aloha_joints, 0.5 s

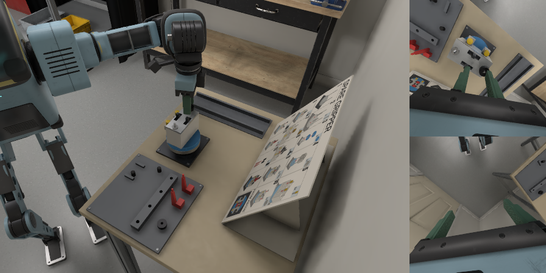R joints 159 18 -87 86 -53 106 -106, 428 -54 1186, 0 0 -100, 0 100 0, 110. L joints -40 84 96 114 -81 114 -107, 340 521 1007, 0 0 -100, -81 59 0, 36. Torso joints 355. Base. Camera 904 254 1554, -59 34 -74, 47 88 3
[-0.691, 1.464, 1.667, 1.984, -1.419, 1.982, -1.864, 0.32, 2.781, 0.316, -1.514, 1.497, -0.930, 1.855, -1.845, 1.00, 0.355, 0.000, 0.000, 0.000]

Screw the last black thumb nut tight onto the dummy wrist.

[-0.678, 1.750, 1.573, 1.889, -1.393, 1.885, -0.873, 0.32, 2.781, 0.316, -1.514, 1.498, -0.929, 1.854, -1.845, 1.00, 0.355, 0.000, 0.000, 0.000]
